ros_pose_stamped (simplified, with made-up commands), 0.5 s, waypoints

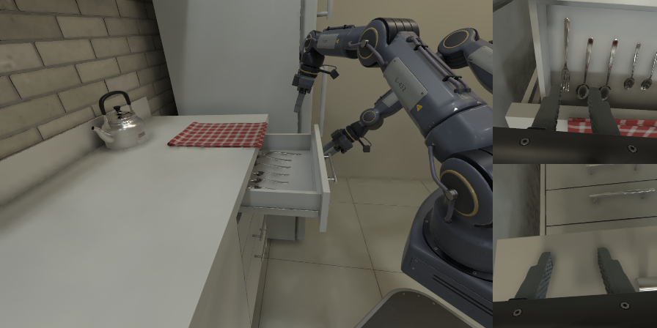R 599 -79 8, 52 53 -67, -71 71 0, 50. L 665 3 212, 20 19 -96, -69 73 0, 30. Camera 21 639 477, 75 -45 -48, -55 -83 -8
right_pose: {position: {x: 0.5992, y: -0.0792, z: 0.0077}, orientation: {x: -0.350, y: 0.845, z: 0.157, w: 0.374}}
right_gripper: {position: 0.0505}
left_pose: {position: {x: 0.6653, y: 0.0026, z: 0.2122}, orientation: {x: -0.367, y: 0.920, z: 0.051, w: 0.130}}
left_gripper: {position: 0.0296}

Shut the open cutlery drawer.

right_pose: {position: {x: 0.6903, y: 0.0121, z: 0.0074}, orientation: {x: -0.345, y: 0.830, z: 0.166, w: 0.404}}
left_pose: {position: {x: 0.6954, y: 0.0987, z: 0.2243}, orientation: {x: -0.355, y: 0.918, z: 0.063, w: 0.163}}
left_gripper: {position: 0.0696}
